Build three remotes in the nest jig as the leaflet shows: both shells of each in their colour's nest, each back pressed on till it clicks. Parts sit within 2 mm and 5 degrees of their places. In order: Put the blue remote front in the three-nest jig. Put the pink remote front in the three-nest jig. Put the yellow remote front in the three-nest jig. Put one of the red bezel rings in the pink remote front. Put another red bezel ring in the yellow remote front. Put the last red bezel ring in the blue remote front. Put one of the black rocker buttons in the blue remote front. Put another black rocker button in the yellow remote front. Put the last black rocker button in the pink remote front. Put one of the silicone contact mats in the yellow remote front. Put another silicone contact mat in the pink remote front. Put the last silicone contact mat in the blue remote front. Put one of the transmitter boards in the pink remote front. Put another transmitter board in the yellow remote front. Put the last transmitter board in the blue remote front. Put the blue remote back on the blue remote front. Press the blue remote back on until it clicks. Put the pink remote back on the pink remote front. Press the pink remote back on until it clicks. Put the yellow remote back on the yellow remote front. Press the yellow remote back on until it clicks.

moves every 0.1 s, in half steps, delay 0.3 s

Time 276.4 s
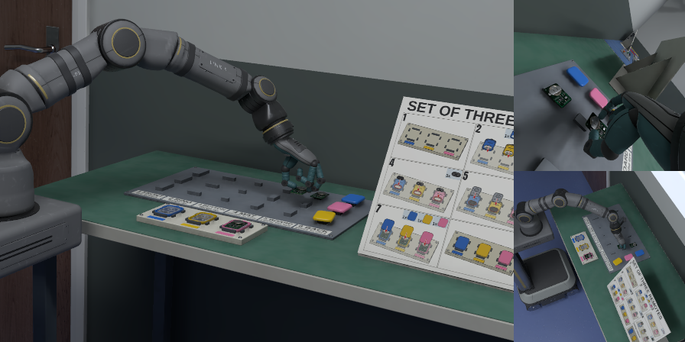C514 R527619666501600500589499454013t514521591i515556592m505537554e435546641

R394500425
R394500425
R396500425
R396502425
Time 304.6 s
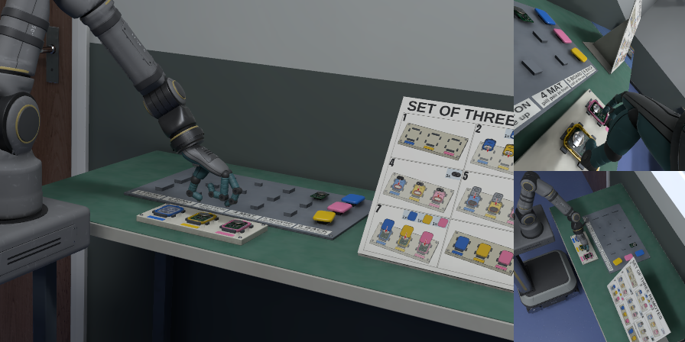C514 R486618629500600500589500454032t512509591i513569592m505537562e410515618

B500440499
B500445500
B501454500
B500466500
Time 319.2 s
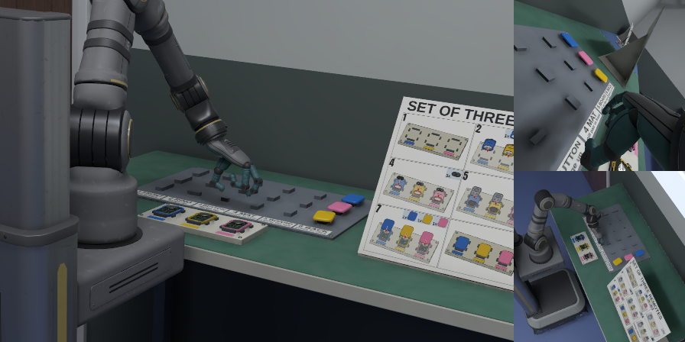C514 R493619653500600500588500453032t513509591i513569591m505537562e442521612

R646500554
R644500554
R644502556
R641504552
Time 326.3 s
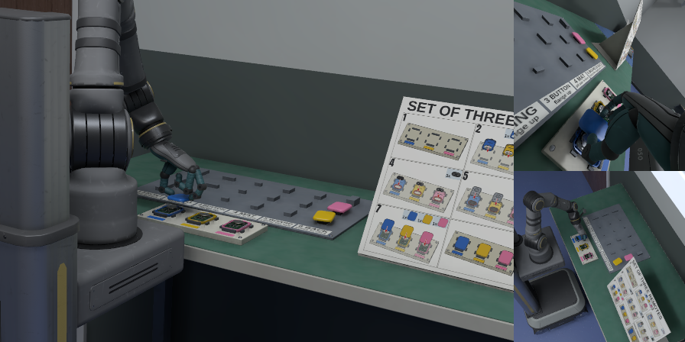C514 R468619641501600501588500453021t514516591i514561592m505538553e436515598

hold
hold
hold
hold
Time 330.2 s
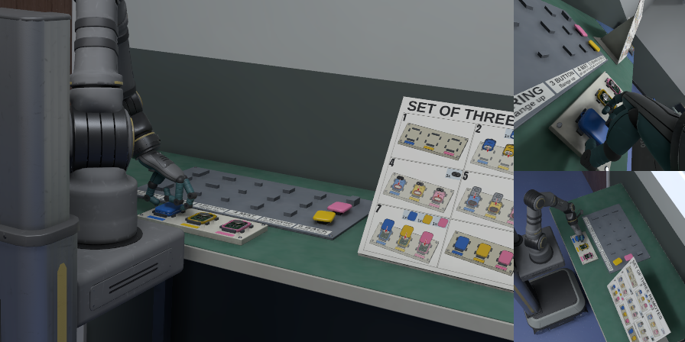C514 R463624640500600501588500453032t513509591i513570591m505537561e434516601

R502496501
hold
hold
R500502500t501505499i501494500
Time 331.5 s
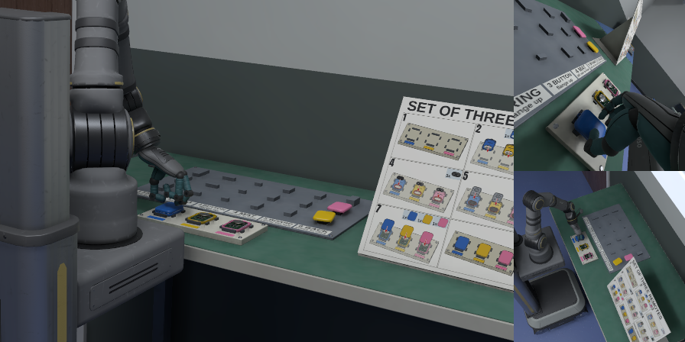C514 R463622640500600501588501453011t514523591i515556591m505537562e435515599

R500512500t500501500i500500501m499500500
R502514501t500502499i500498499m500500499
R502512501t500499501i499504501m500500501
R502514501t500499501i499504502
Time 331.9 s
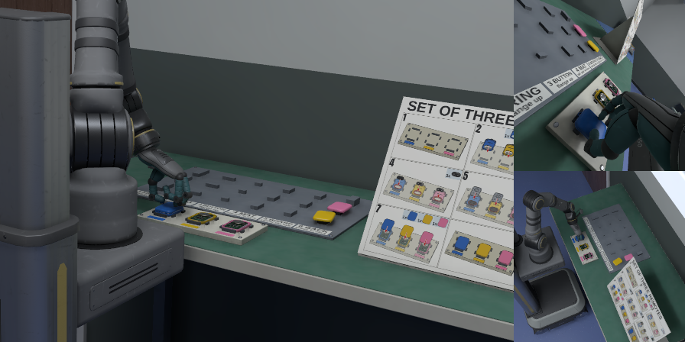C514 R462623639499600500588501453009t514524590i515553591m505537562e435515600

R502516501t500499502i499505503
R503518499i499505503
R503520499t500498503i499506504
Rt501497503
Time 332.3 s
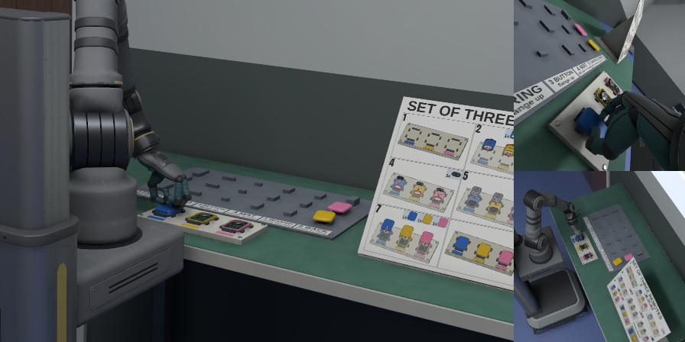C514 R462624639500600501588501453006t514525589i515552589m505537562e435515601

Rt500496504i498506505
R502516501i498507505
R502508501
R503500499t500495505i498508506
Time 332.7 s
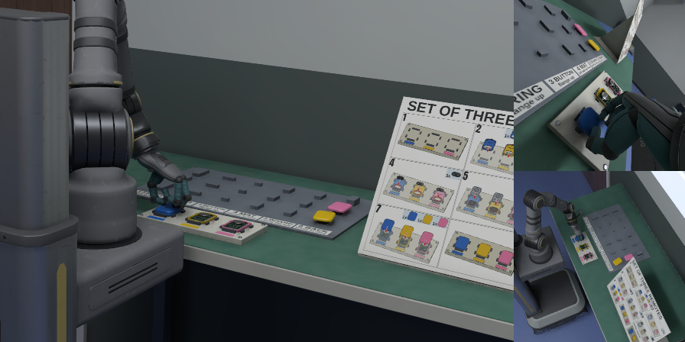C514 R462624639500600501588501453006t514526589i515552589m505537563e434516601

R503494499t501494505i498509506
R503488499
R503482499
R503480499t500497501
R503482499t499502498i500499499
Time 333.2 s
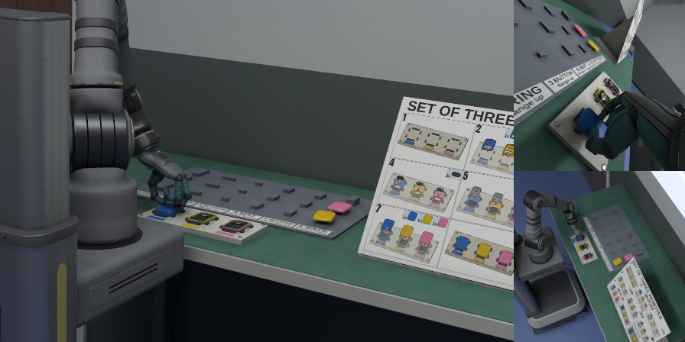C514 R462623639500600501588501453010t515524592i514555593m505537563e435515600

Rt499503497i501495497
Rt500503497i501494496
hold
Rt500501499
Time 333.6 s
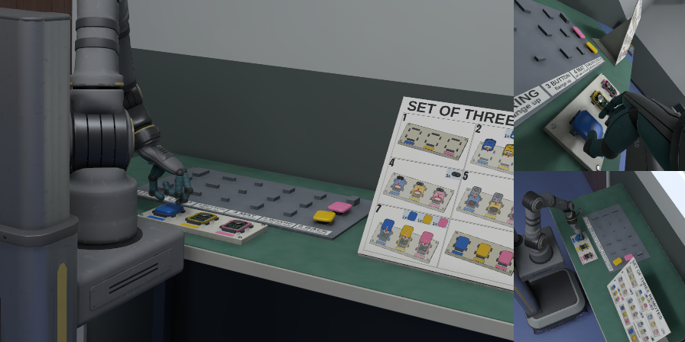C514 R462620639499600501588501453014t514521593i513560595m505537563e436514598

Ri500499500
Rt499496500i499504500
R502496501t499490501i499510500
R507494503t498486501i498514500
R528492506t499490501
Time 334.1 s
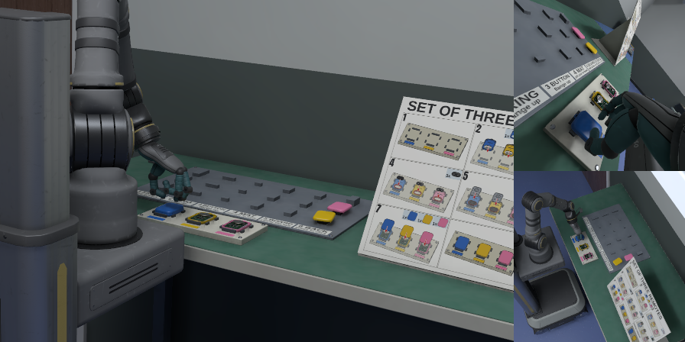C514 R462620639499600501588501453009t514524590i514555591m505537563e436514597

R553494514t499494500
R586496521
R618498528
R637498534
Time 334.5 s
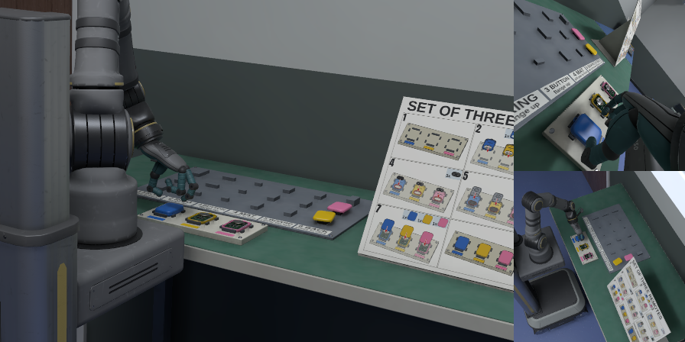C514 R464619640499600501588501453029t513511591i513569592m505537563e436514597

R647498535
R652498535
R654498534
R654498534501498498500
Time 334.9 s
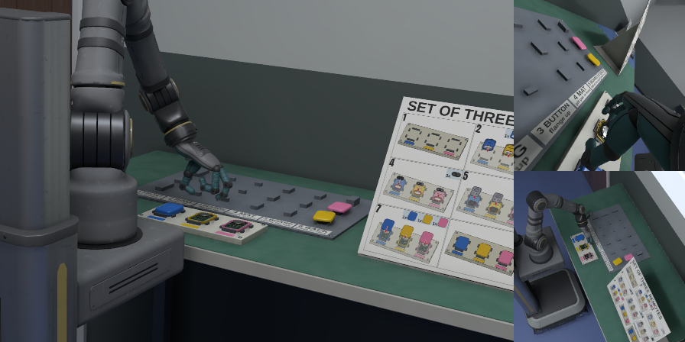C514 R482619644499600500588501453031t512510591i513570592m505537563e438516601

R653500536
R653500536
R653500536
R652502535
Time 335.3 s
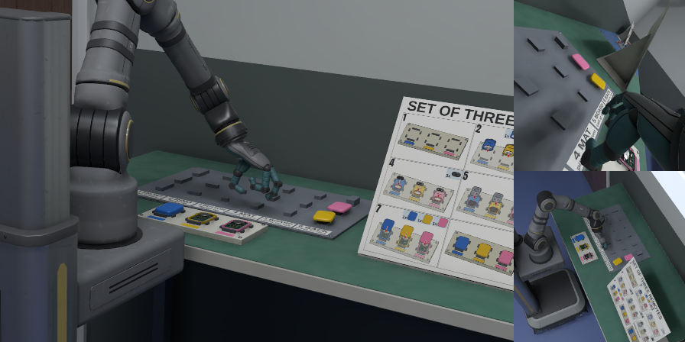C514 R506618650499600500588501453031t512510591i513570592m505537563e444520611

R645504535
R628510530501498496500
R602514524
R564516516
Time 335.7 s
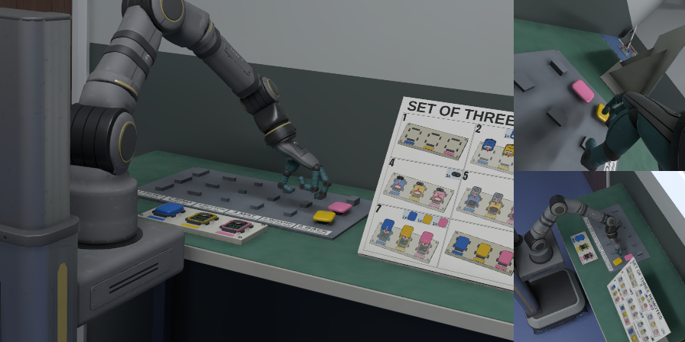C514 R530618656499600500588501453031t512510591i513570592m505537563e455529620

R535512509
hold
R506504502
R502502501
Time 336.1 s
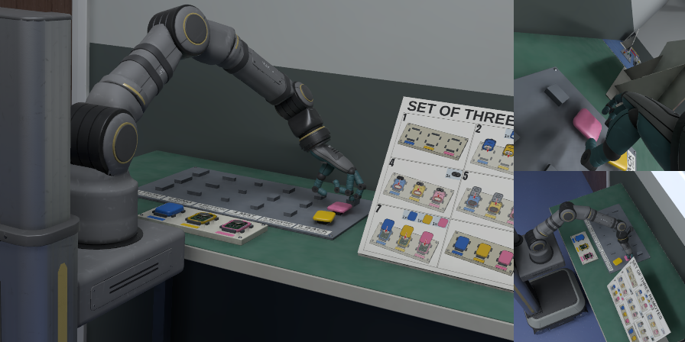C514 R545620660500600500589500454031t512510591i513570592m505537563e466539625

hold
hold
hold
hold
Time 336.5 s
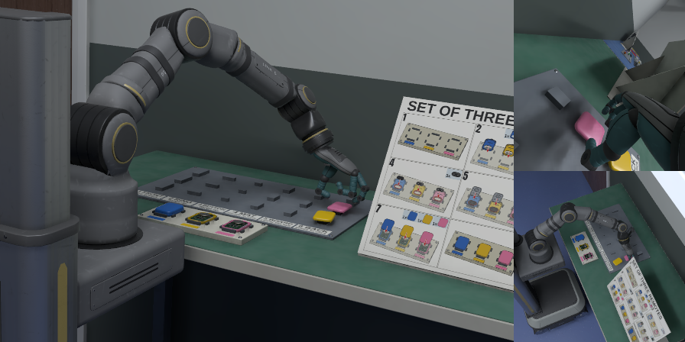C514 R547621660501600500589500454031t512510591i513570592m505537563e467540625

hold
R498500499
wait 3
R500508500499500502500
R500518500501500503500
R500522500
R500520500
hold
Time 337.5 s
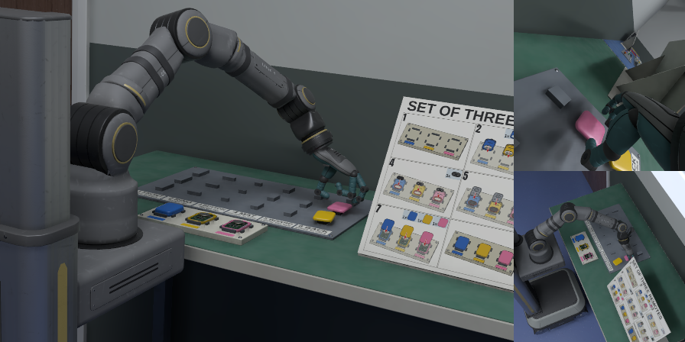C514 R546622660500600500589500454031t512510591i513570592m505537563e467540625

hold
hold
hold
Rt500502499i500498499
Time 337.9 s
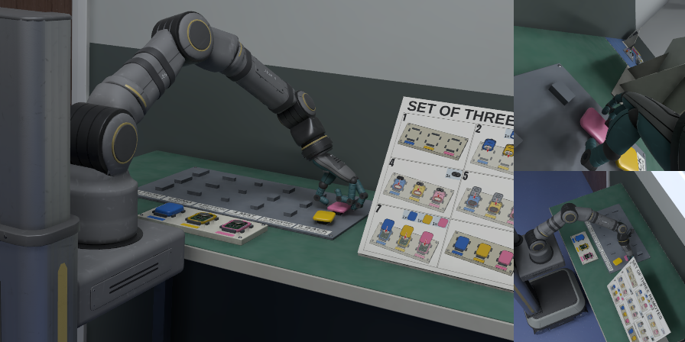C514 R546625660500600501589501454031t512510591i513570592m505537563e467542626

Rt501504499i501495500
R502502501
Rt501505500i501495500
Ri500495500
R501500498i500495500
Rt500502500i500495500
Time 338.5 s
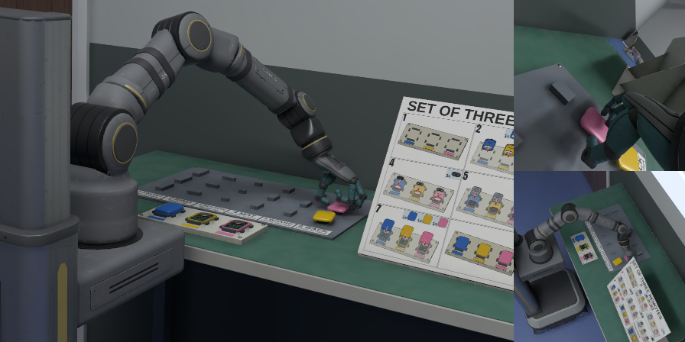C514 R546625660500600501589501454026t513513590i513566591m505537563e467542626

Rt499499499i500499499m500500499
R500500500t500502499i501497498m500500498
Ri500498499m500500497
Rt501504500i501497500m500500497
Rt500504499i500495499m500500497
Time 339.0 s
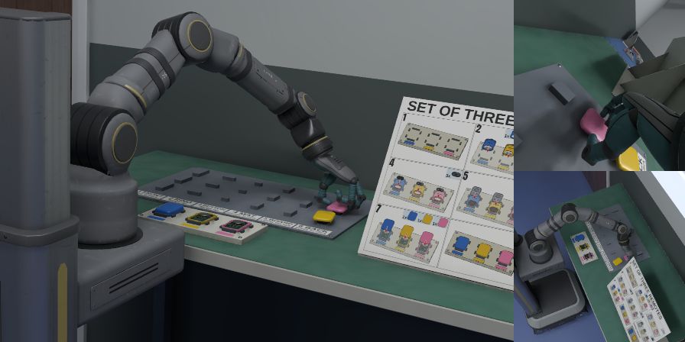C514 R546625660500600501589501454021t513515591i514561592m505537562e467542626

Rt500505499i501494499m500500497
Ri501493499
Rm500500497
hold
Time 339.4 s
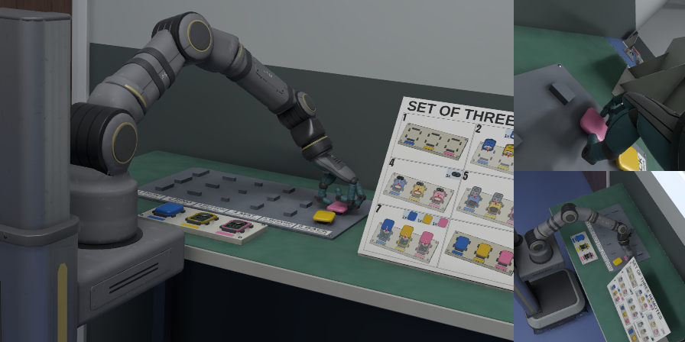C514 R546625660500600501589501454021t514516591i514561591m505537559e467542626

hold
R500494500i501493498m500500498
R500486500
R500476500
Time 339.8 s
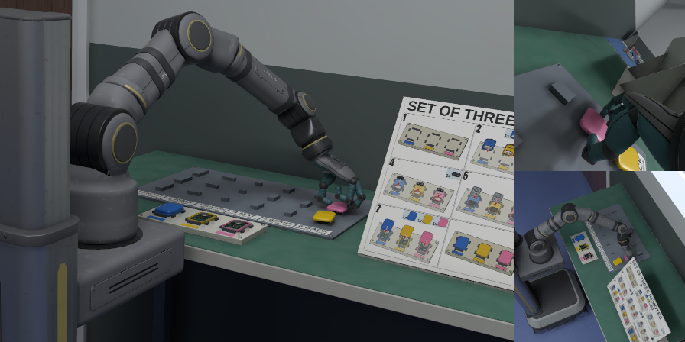C514 R546625660500600501589501454021t514516591i514561592m505537555e467542626

R499468497t500506498m500501499
R490466492
R476472480
R450480463
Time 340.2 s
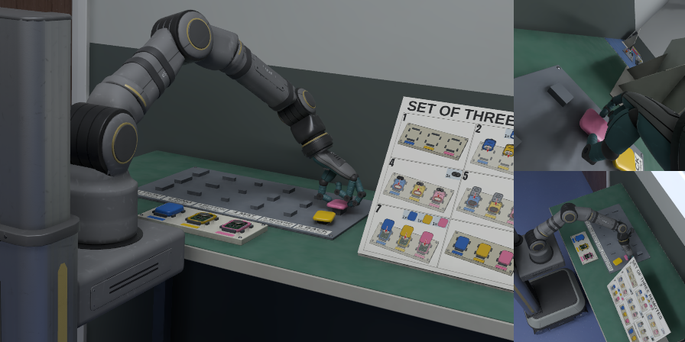C514 R546623660500600501589501454021t514516591i514561592m505537554e467541626

R425490445
R407494430498502499500e440430455
R395498421
R392500419
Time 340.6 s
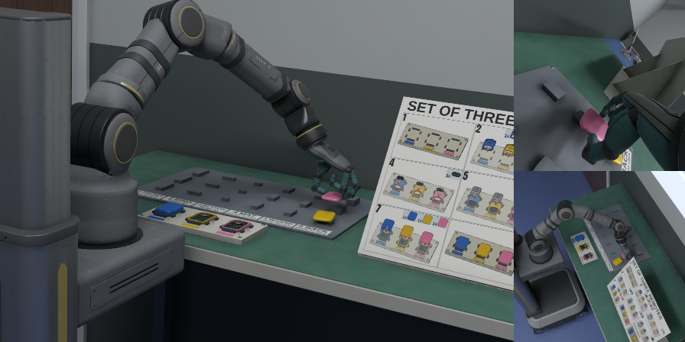C514 R541619657500600501589501454021t514516591i514561592m505538553e464536623

R388502418
R389500416
R389500416499502502500
R391502417
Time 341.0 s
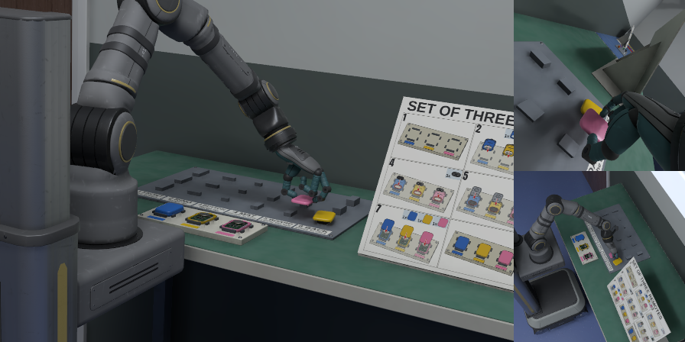C514 R527618646501600501589500454021t514516591i514561592m505538553e454525615

R394506420
R409510430497502501500
R428512447
R455514466
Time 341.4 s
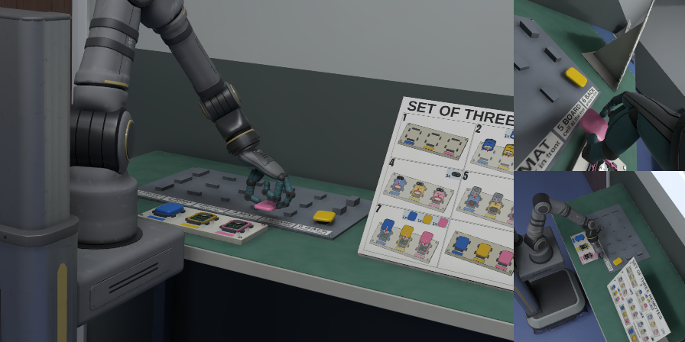C514 R507618631500600501588500453021t514516591i514561592m505538553e446516603

R475512482
R490508492
hold
hold
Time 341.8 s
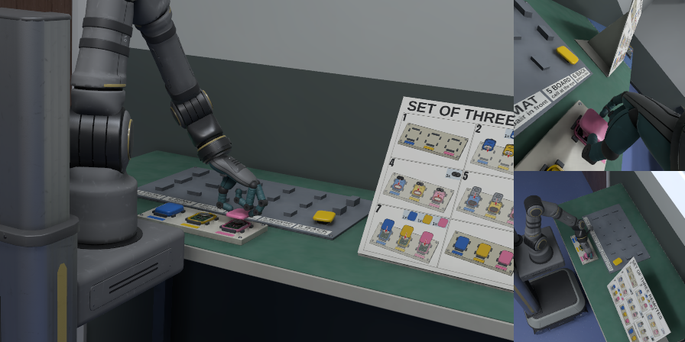C514 R497620624500600501588500453021t514516591i514561592m505538553e443513592

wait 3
R502500501
hold
hold
R502506501
R501510503
R501512503502498501500
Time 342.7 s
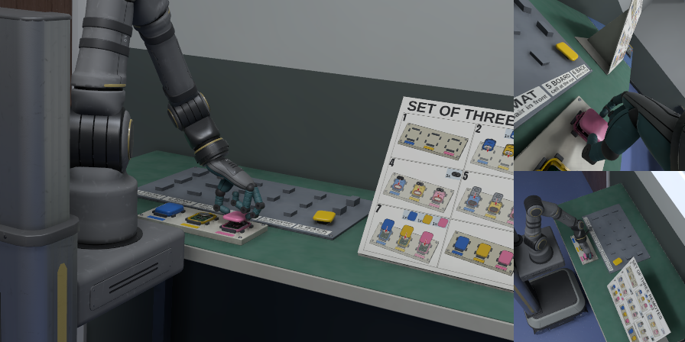C514 R495621622500600500588500452021t514516591i514561592m505538553e443513593

R501512503
R500510500
R500508500
hold
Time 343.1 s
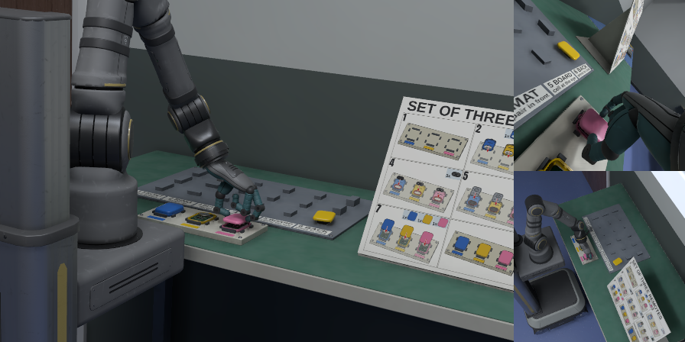C514 R496622623500600500588500453021t514516591i514561592m505538553e443513594

hold
hold
R502502501
hold
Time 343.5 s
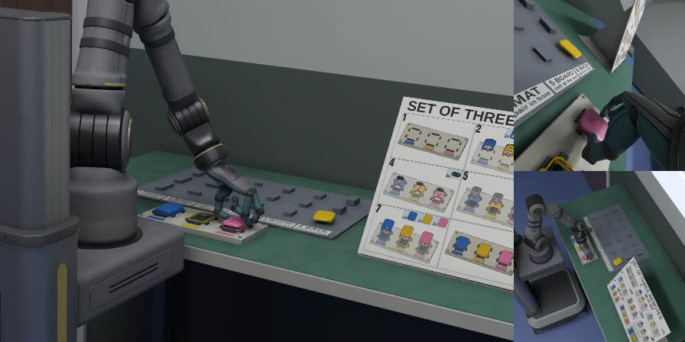C514 R495624623500600501588501453021t514516591i514561592m505538553e443514595

R502502501
hold
hold
Rt500503499i500497499
Rt500501500i500499500
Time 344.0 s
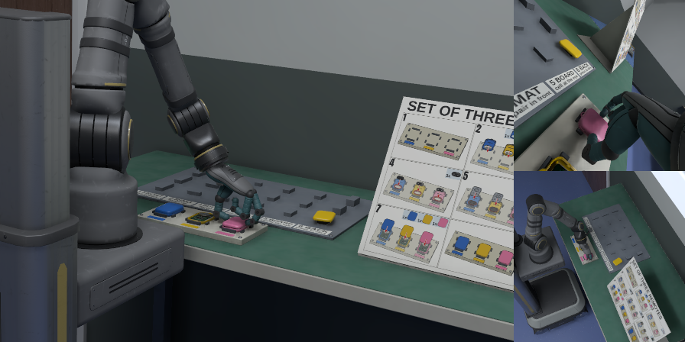C514 R495624623500600501588501453021t514516591i514561592m505538553e443514596

Rt500499500i500501500
Rt500498500i500502500
Rt500497500i500503500
Rt500496500i500504500
Rt498494500i499507499m500499503
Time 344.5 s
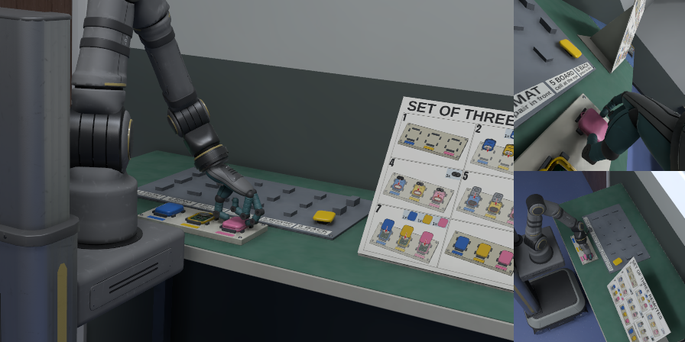C514 R495624623500600501588501453021t514516591i514561592m505538553e443514596

Rt498496500m500499506
Rt500498500m500499506
Ri500501500m500500505
R500496500m500500504
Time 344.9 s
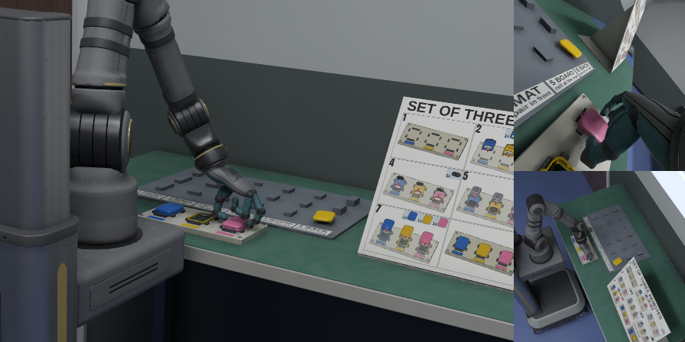C514 R495624623500600501588501453028t513511591i514566592m505537554e443514596

R500488500
R500484500
R502482501
R502488501
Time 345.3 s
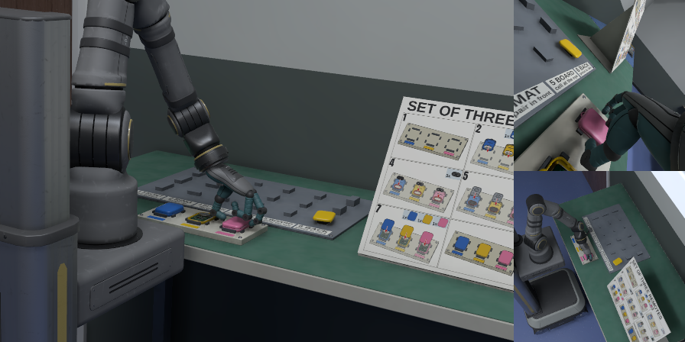C514 R495624623500600501588501453032t513509591i513570591m505537561e443514596

R502492501
hold
hold
hold
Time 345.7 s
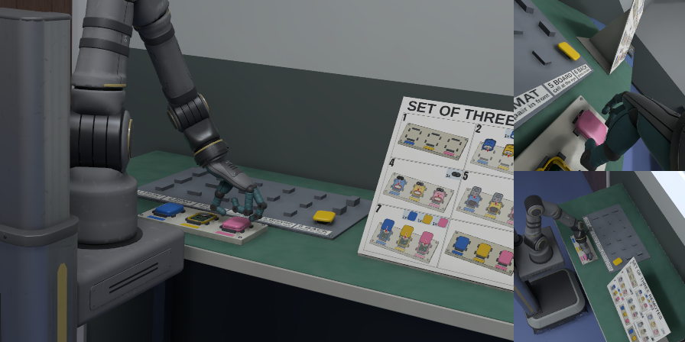C514 R495622623500600501588501453032t513509591i513570591m505536562e443513593

R500500500t500502499i500497500
R499502497t501508499i501492500
R499504497t501511499i501488500
Rt501512500i501488500
R501502498i501495500
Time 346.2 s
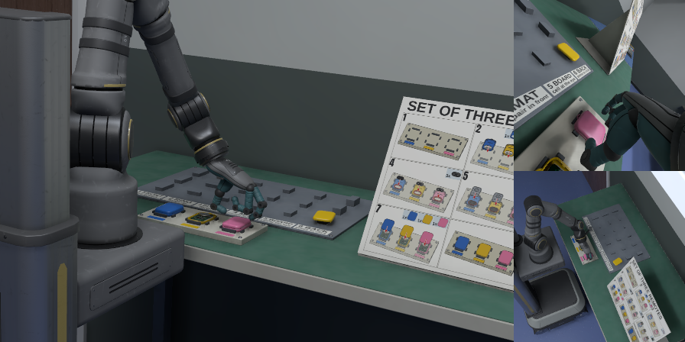C514 R495621623500600501588501453030t513510591i513568591m505536562e443513592

R501502498i501496500
Rt499496500i500498499
R500502500t500501498i502490496m500500498
R500506500t501500500i500499500m500500501
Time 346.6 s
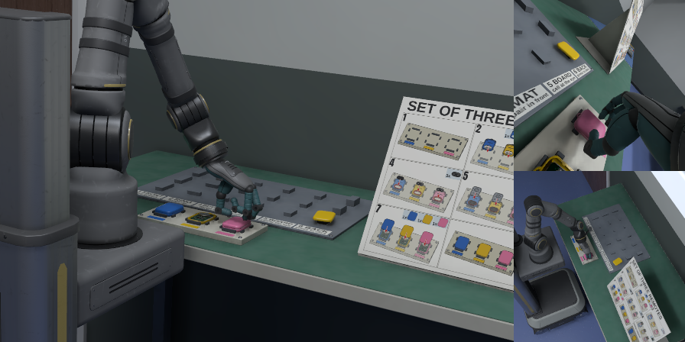C514 R495622622500600501588501453012t514522591i515557592m505536562e443513592

R500510500t501503500m500500501
R500514500t501505499i500498500m500500501
R500514500t500501500i499502501
R502514501
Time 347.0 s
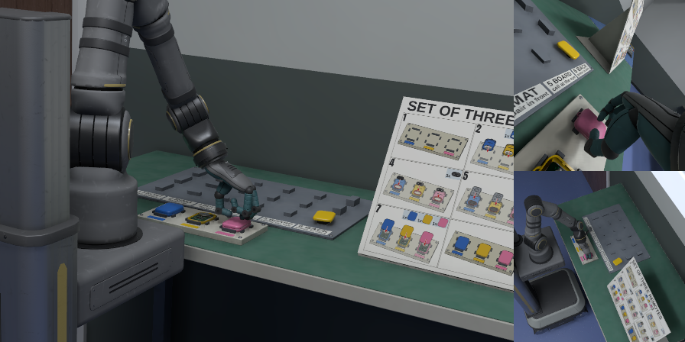C514 R495622622500600501588501453009t514523590i516552590m505536562e443513593

R502514501i499504502
R502516501t500498502i499504502
R502518501i499505503
R500520500t500497503
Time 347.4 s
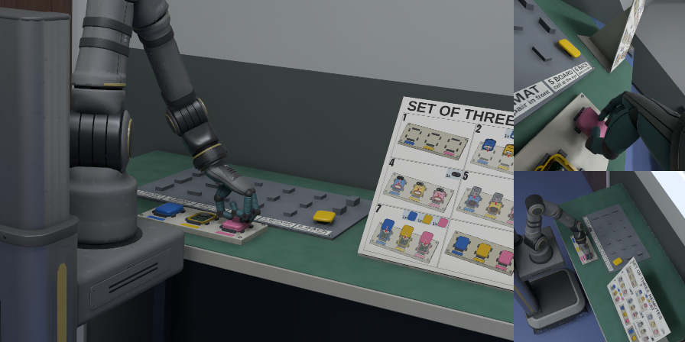C514 R495624622500600501588500453006t515526589i515552590m505536562e443513595

Ri499506504
hold
R503514499t500496504i499507505
R503508499t500495504i498507505
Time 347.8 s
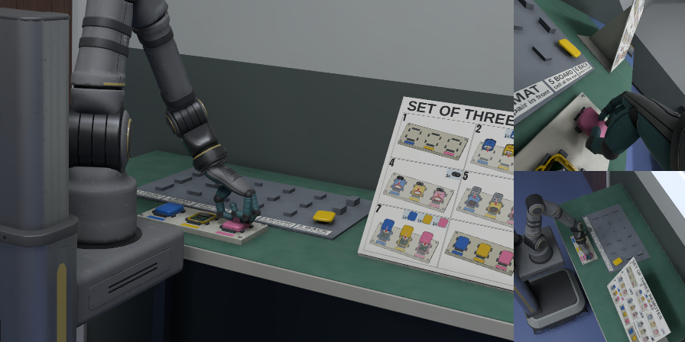C514 R495624622500600501588500453006t515526589i515552589m505536562e443514595

R503500499t500495505i498508506
R503494499t500494505
R501488498i498508505
R500482500
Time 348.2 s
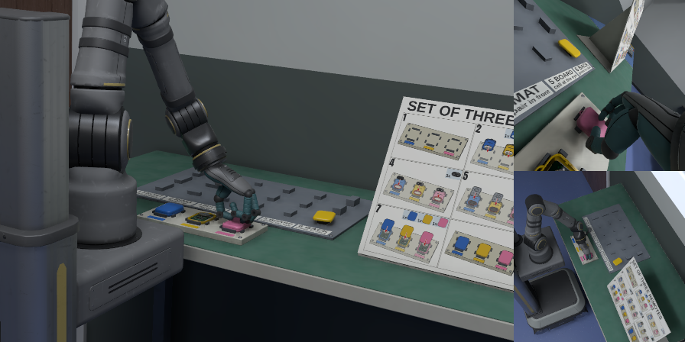C514 R495624622500600501588500453006t515526589i515553590m505536562e443514595

R500478500t500497501
Rt500502498i500499499
Rt500503497i501495497
hold
